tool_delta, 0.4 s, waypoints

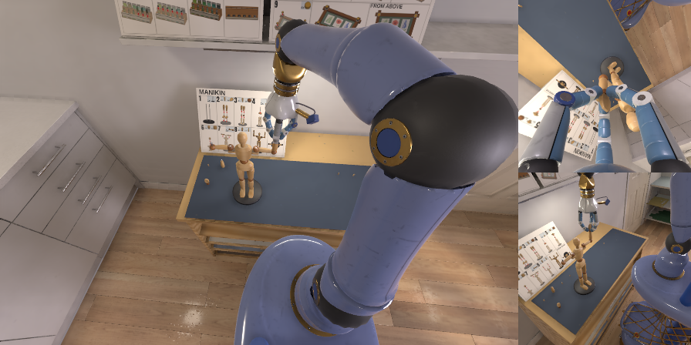R 53 433 432, -7 100 -3, -95 -8 -31, 9, tips 0 -12 146, 10 5 146, -12 6 146. Base. Camera 789, 0 82 57, 100 0 0

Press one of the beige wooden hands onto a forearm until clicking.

R500501497500500500491t500506497i493496497m506495496 B500500500
